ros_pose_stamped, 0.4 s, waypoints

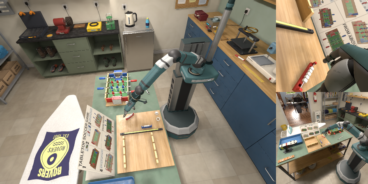R 362 -647 65, -12 -9 -99, 59 -81 0, 67, tips 15 -9 124, 15 103 125, 7 44 74. Base. Camera 1041 -588 1053, -68 3 -74, 9 100 -4
pose: {position: {x: 0.3618, y: -0.6474, z: 0.0653}, orientation: {x: 0.949, y: 0.307, z: -0.072, w: 0.023}}
gripper: {position: 0.0675}
thumb: {thumb_x: 0.0148, thumb_y: -0.0093, thumb_z: 0.1238}
index: {index_x: 0.0154, index_y: 0.1028, index_z: 0.1246}
middle: {middle_x: 0.0066, middle_y: 0.0435, middle_z: 0.0736}
base: {forward: 0.0000, left: 0.0000, turn_left: 0.000}

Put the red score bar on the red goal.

pose: {position: {x: 0.3752, y: -0.6454, z: 0.0612}, orientation: {x: 0.948, y: 0.311, z: -0.069, w: 0.025}}
gripper: {position: 0.0676}
thumb: {thumb_x: 0.0148, thumb_y: -0.0097, thumb_z: 0.1242}
index: {index_x: 0.0147, index_y: 0.1029, index_z: 0.1243}
middle: {middle_x: 0.0066, middle_y: 0.0436, middle_z: 0.0733}
base: {forward: 0.0001, left: 0.0000, turn_left: 0.000}
